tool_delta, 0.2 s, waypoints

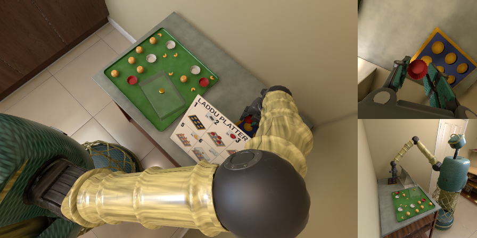R 347 822 251, 0 100 1, 85 1 -52, 43. Base. Camera 930, 4 96 28, 100 -4 0

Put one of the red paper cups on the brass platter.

R487548501499500518499 B500500500
